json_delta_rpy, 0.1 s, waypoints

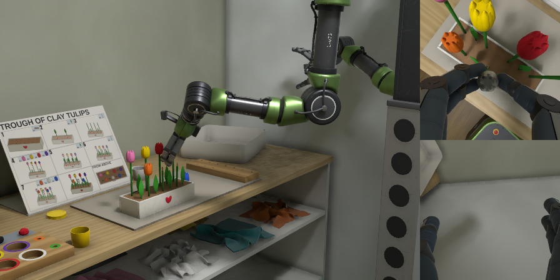R 572 -253 372, 99 -7 -12, 12 0 99, 126, tips 0 -75 146, 12 74 147, -12 74 147. L 435 501 164, 37 30 -88, 62 -78 -1, 15, tips 0 16 144, 12 -14 146, -12 -19 147. Base. Camera -872 1472 611, 73 -64 -23, -66 -75 0

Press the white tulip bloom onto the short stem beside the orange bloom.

{"right": {"position": {"x": 0.3, "y": 1.0, "z": 0.2}, "thumb": {"thumb_x": 0.0, "thumb_y": 0.1, "thumb_z": 0.0}, "index": {"index_x": 0.0, "index_y": -0.1, "index_z": 0.0}, "middle": {"middle_x": 0.0, "middle_y": -0.1, "middle_z": 0.0}}, "left": {"position": {"x": 14.6, "y": 13.5, "z": -1.8}, "rotation": {"roll": -1.2, "pitch": 2.3, "yaw": 0.0}, "grip": 0.00, "thumb": {"thumb_x": 0.0, "thumb_y": -20.7, "thumb_z": -8.6}, "index": {"index_x": 0.0, "index_y": 18.0, "index_z": -8.0}, "middle": {"middle_x": 0.0, "middle_y": 20.9, "middle_z": -8.1}}, "base": {"forward": 0.1, "left": -0.2, "turn_left": 0.0}}
